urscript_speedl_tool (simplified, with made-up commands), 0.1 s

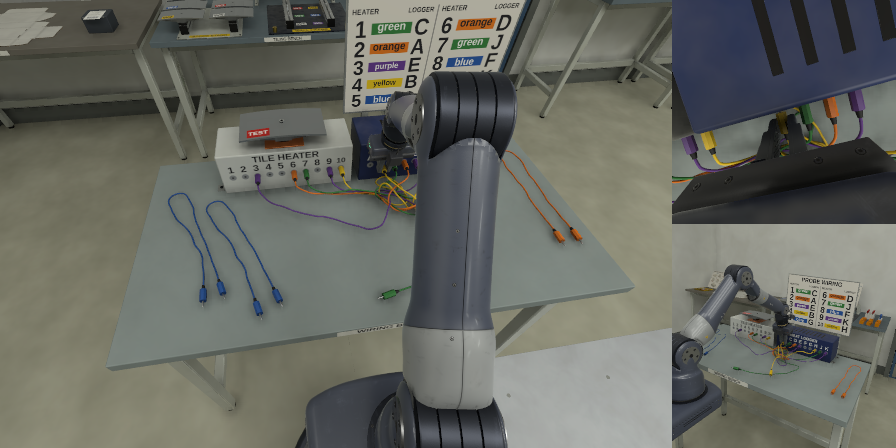R 137 585 688, -5 95 31, 99 0 16, 13. Base. Head -9 50. Camera 648, 1 77 64, 100 -1 0

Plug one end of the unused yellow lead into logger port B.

speedl(in_tool([0.019, -0.008, 0.005, 0.00, 0.00, 0.00]), a=5)
rq_move(254)
set_base([0.000, 0.000, 0.00])
set_head([0.00, 0.00])
